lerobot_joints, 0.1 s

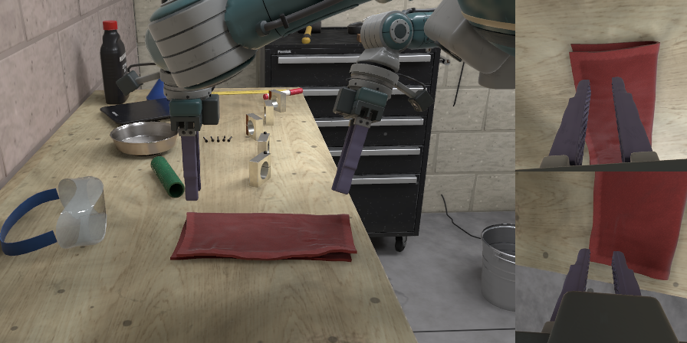R joints 58 0 -87 86 71 -67 22, 226 143 999, -17 42 -89, 84 -41 -35, 23. L joints 35 61 -43 95 67 -88 -96, 323 335 999, 0 0 -100, 87 -49 0, 23. Torso joints 720. Camera -359 603 1322, 81 -44 -38, -48 -88 -1
{"right_j1.pos": 58.1, "right_j2.pos": -0.5, "right_j3.pos": -87.1, "right_j4.pos": 85.6, "right_j5.pos": 70.9, "right_j6.pos": -66.6, "right_j7.pos": 21.9, "right_grip.pos": 29, "left_j1.pos": 35.2, "left_j2.pos": 61.4, "left_j3.pos": -42.9, "left_j4.pos": 94.6, "left_j5.pos": 66.8, "left_j6.pos": -87.9, "left_j7.pos": -96.1, "left_grip.pos": 28, "t1.pos": 719.7}

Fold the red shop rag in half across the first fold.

{"right_j1.pos": 58.3, "right_j2.pos": -0.6, "right_j3.pos": -87.0, "right_j4.pos": 85.2, "right_j5.pos": 71.3, "right_j6.pos": -66.9, "right_j7.pos": 21.5, "right_grip.pos": 29, "left_j1.pos": 35.2, "left_j2.pos": 61.2, "left_j3.pos": -42.8, "left_j4.pos": 94.4, "left_j5.pos": 66.6, "left_j6.pos": -87.9, "left_j7.pos": -95.2, "left_grip.pos": 28, "t1.pos": 719.7}
